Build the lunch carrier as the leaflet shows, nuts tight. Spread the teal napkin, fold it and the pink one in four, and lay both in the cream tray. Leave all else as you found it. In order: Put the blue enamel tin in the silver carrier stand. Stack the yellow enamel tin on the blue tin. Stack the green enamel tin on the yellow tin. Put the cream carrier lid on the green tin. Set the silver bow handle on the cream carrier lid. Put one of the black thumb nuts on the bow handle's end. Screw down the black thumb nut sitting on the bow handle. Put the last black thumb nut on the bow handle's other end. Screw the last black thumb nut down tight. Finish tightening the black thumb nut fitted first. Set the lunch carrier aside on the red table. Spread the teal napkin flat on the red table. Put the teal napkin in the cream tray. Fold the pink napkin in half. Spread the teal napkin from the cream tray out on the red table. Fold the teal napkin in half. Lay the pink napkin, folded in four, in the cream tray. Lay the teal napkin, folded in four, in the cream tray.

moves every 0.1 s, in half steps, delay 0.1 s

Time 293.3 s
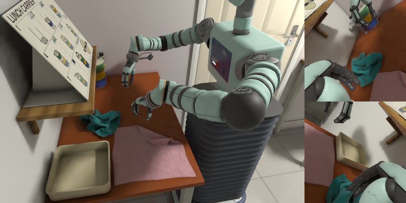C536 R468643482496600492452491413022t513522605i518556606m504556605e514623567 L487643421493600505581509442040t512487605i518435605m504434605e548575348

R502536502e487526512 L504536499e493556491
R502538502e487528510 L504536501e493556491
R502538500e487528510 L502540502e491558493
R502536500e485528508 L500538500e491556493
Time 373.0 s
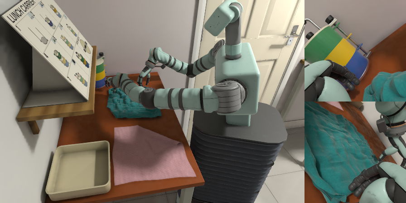C536 R485681543500600500419500442022t513523604i518557605m503557605e565672573 L435681530478594526561534428044t513490605i517434605m503433605e497634440

R502512498t500499500 L503498496500498500500t500496500i500505500m500505500
L503498496t500496500i500505500m500505500
Lt500496500i500505500m500505500
Lt500496500i500505500m500505500
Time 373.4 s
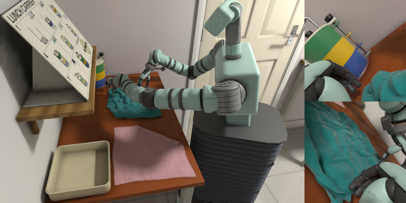C536 R485684543500600500419500442023t513522604i518557605m503557605e566674571 L435682531478594526561534429033t513485605i517440605m503439605e497635441

Lt500495500i500505500m500505500
Lt500495500i500505500m500505500
Lt500495500i500505500m500505500
R502498498t500501500m500499500 Lt500495500i500505500m500505500
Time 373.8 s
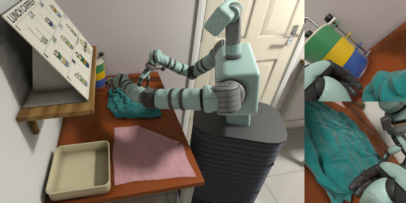C536 R485684543500600500419500442023t513522604i518557605m503557605e566674571 L435682531478594526561534429023t513481605i517445605m503445605e497635441

Rt500505500i500496500m500495500 L504498498t500495500i500505500m500505500
L504502498t500495500i500506500m500505500
Ri500496500m500495500 L503506496t500495500i500506500m500505500
Rt500504500i500495500m500495500 L505508495t500495500i500506500m500505500
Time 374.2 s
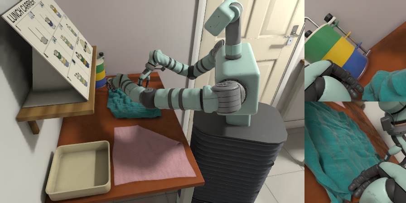C536 R485684543500600500419500442017t513525604i518555605m503554605e566674571 L435682531478594526561534429011t513475605i517451606m503451605e497635441

Rt500504500m500495500 L506510497t500495500i500505500m500506500
Rt500504500i500495500m500495500 L504510498t500495500
Rt500504500i500495500m500495500 L504510498t500495500
Rt500504500i500495500m500495500 L506510497t500494500
